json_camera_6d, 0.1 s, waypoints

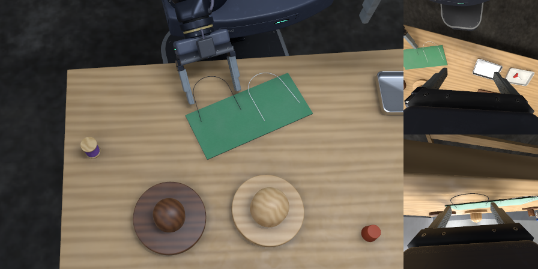R 25 -91 953, 25 94 25, 95 -29 14, 93. L 345 -222 790, -1 38 92, 97 -21 10, 110. Camera 1716, 1 -38 -92
{"right": {"position": [0.025, -0.091, 0.953], "rotation": [-0.198, -0.203, 0.959, 0.949, -0.285, 0.135], "gripper": 0.093}, "left": {"position": [0.345, -0.222, 0.790], "rotation": [-0.234, -0.900, 0.369, 0.972, -0.211, 0.101], "gripper": 0.110}}

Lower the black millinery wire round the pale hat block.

{"right": {"position": [0.025, -0.089, 0.957], "rotation": [-0.209, -0.204, 0.957, 0.944, -0.299, 0.142], "gripper": 0.093}, "left": {"position": [0.345, -0.222, 0.790], "rotation": [-0.234, -0.899, 0.370, 0.972, -0.211, 0.101], "gripper": 0.110}}
